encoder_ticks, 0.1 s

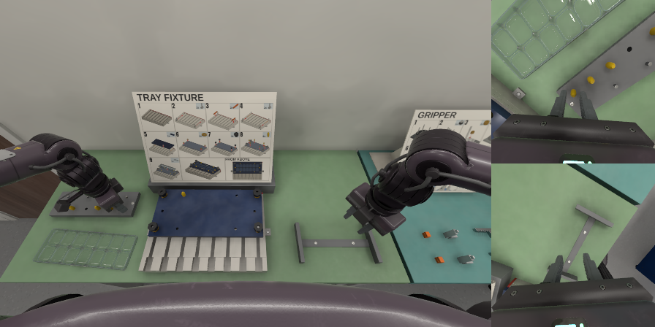R joints 110 79 -125 132 -76 -7 20, 319 -300 136, 0 0 -100, -86 -52 0, 38. L joints 87 74 -115 97 -63 -4 67, 408 420 45, -1 0 -100, 71 71 -1, 25. Torso joints 825. Base. Head 0 54. Camera 127 0 677, 59 0 -81, 0 -100 0
3297,2948,630,3555,1183,1963,2279,38,3041,2888,737,3146,1335,2007,2809,25,825,0,0,2048,2048,2662

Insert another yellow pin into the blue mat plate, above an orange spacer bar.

3297,2949,630,3556,1183,1963,2279,38,3023,2883,733,3139,1362,2001,2806,0,825,0,0,2048,2048,2662
